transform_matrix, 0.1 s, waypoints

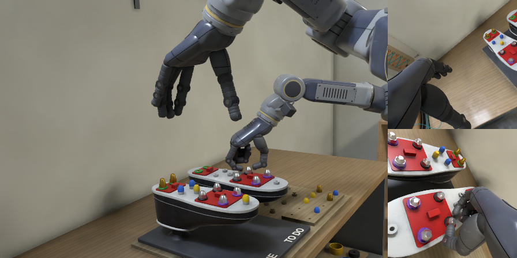R 551 -96 154, 0 0 -100, 75 67 0, 11, tips 18 29 106, 18 65 108, 6 43 74, -10 40 66, -21 40 59. L 392 266 380, 0 0 -100, -100 0 0, 96, tips 15 12 123, 21 -106 124, 4 -106 125, -13 -107 122, -28 -104 102. Base. Camera 2 747 482, 64 -74 -20, -77 -64 -6
right matrix: -0.665 0.747 0.003 0.551 0.747 0.665 -0.004 -0.096 -0.005 -0.001 -1.000 0.154; gripper: 0.011; thumb: 0.018 0.029 0.106; index: 0.018 0.065 0.108; middle: 0.006 0.043 0.074; ring: -0.010 0.040 0.066; little: -0.021 0.040 0.059
left matrix: 0.000 -1.000 -0.002 0.392 -1.000 0.000 0.002 0.266 -0.002 0.002 -1.000 0.380; gripper: 0.096; thumb: 0.015 0.012 0.123; index: 0.021 -0.106 0.124; middle: 0.004 -0.106 0.125; ring: -0.013 -0.107 0.122; little: -0.028 -0.104 0.102
base: 0.000 0.000 0.000

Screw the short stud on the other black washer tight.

right matrix: -0.908 0.418 0.002 0.551 0.418 0.908 -0.004 -0.096 -0.004 -0.003 -1.000 0.152; ring: -0.010 0.040 0.065; little: -0.022 0.040 0.058
left matrix: 0.000 -1.000 -0.001 0.392 -1.000 0.000 0.001 0.267 -0.001 0.001 -1.000 0.380
